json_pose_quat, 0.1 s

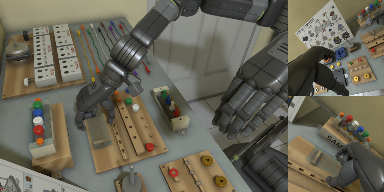R 715 -266 29, 0 0 -100, 99 -17 0, 40, tips 15 9 124, 15 84 125, 6 44 74, -10 40 66, -22 39 59. L 531 12 240, 0 0 -100, -100 0 0, 96, tips 15 12 123, 21 -106 124, 4 -106 125, -13 -107 122, -28 -104 102. Camera 825 158 517, -39 -63 -67, -86 51 2
{"right": {"position": [0.715, -0.266, 0.029], "rotation": [0.000, 0.765, 0.644, 0.001], "gripper": 0.040, "thumb": [0.015, 0.009, 0.124], "index": [0.015, 0.084, 0.125], "middle": [0.006, 0.044, 0.074], "ring": [-0.010, 0.040, 0.066], "little": [-0.022, 0.039, 0.059]}, "left": {"position": [0.531, 0.012, 0.240], "rotation": [0.000, 0.707, -0.707, -0.002], "gripper": 0.096, "thumb": [0.015, 0.012, 0.123], "index": [0.021, -0.106, 0.124], "middle": [0.004, -0.106, 0.125], "ring": [-0.013, -0.107, 0.122], "little": [-0.028, -0.104, 0.102]}}

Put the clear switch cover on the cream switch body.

{"right": {"gripper": 0.038, "thumb": [0.015, 0.012, 0.124], "index": [0.015, 0.081, 0.125], "ring": [-0.010, 0.041, 0.065], "little": [-0.021, 0.039, 0.060]}, "left": {"rotation": [0.000, 0.707, -0.707, -0.001]}}
